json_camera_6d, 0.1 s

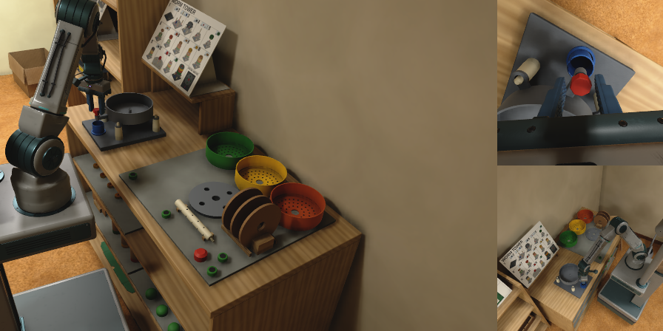R -570 -210 1640, -11 81 58, -92 -29 24, 36. Camera 942, 11 -82 -57
{"arm": {"position": [-0.570, -0.210, 1.640], "rotation": [-0.365, 0.507, -0.781, -0.925, -0.295, 0.240], "gripper": 0.036}}

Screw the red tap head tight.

{"arm": {"position": [-0.570, -0.210, 1.641], "rotation": [-0.365, 0.507, -0.781, -0.925, -0.295, 0.241], "gripper": 0.013}}
